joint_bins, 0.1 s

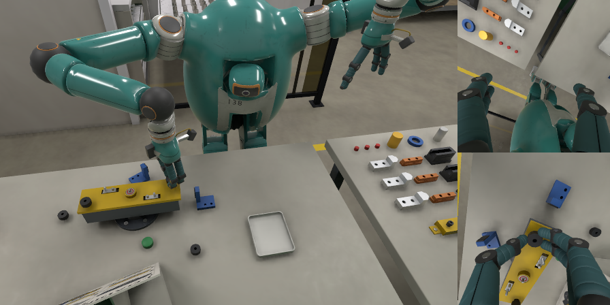R joints 79 81 -63 120 -86 87 -148, 397 -272 956, 0 0 -100, 90 43 0, 17, tips 0 -18 144, 12 15 146, -12 18 146. L joints 110 95 -61 128 -55 102 -2, 300 270 1152, 1 0 -100, 42 -91 1, 126, tips 0 75 145, 12 -74 147, -12 -74 147. Torso joints 471. Base. Camera 918 -227 1548, -70 15 -70, 19 98 2

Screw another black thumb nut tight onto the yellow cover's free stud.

133 129 122 128 129 125 166 3 128 130 128 128 126 127 128 126 127 128 128 128 128 128 128 128 255 128 128 128 128 128 128 128 128 128 128 128 128 128
